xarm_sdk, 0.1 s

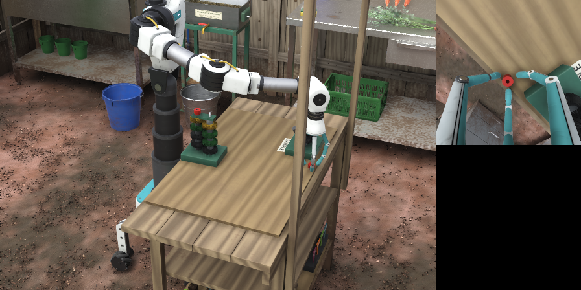R 741 -249 30, 0 0 -100, -32 95 0, 43, tips 0 -27 200, 24 14 200, -24 14 200. Base. Camera 1195 -2225 1290, -34 79 -51, 92 39 0
arm.set_servo_cartesian([740.6, -248.7, 29.9, 179.9, 0.1, -161.6])
arm.set_gripper_position(209)
arm.move_thumb(0.0, -27.5, 199.9)
arm.move_index(24.1, 14.1, 200.0)
arm.move_middle(-24.5, 14.3, 199.6)
base.move(0.0, 0.0, 0.0)

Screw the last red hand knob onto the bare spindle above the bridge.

arm.set_servo_cartesian([740.4, -248.9, 29.7, 179.9, 0.1, -161.6])
arm.set_gripper_position(167)
arm.move_thumb(0.0, -21.0, 199.9)
arm.move_index(18.6, 10.6, 200.0)
arm.move_middle(-19.5, 11.3, 199.6)
base.move(0.0, 0.1, 0.0)
